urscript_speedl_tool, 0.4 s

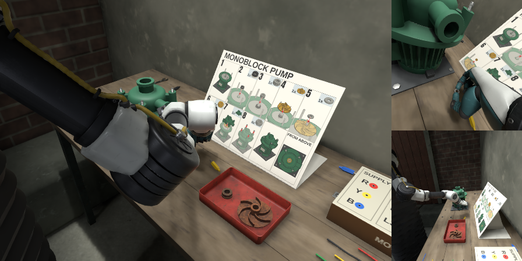R -18 551 703, -17 99 3, 16 -1 99, 2, tips 18 34 106, 18 57 108, 7 44 64, -10 41 57, -21 41 52. Base. Camera 592, -1 57 82, 100 1 0

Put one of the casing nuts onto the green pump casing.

speedl(in_tool([0.039, 0.086, -0.204, 0.14, 0.01, -0.81]), a=5)
rq_move(254)
set_thumb([0.000, 0.000, 0.000])
set_index([0.000, 0.000, 0.000])
set_middle([0.000, 0.003, -0.004])
set_ring([-0.002, 0.002, -0.004])
set_little([-0.002, 0.002, -0.003])
set_base([0.000, 0.000, 0.000])
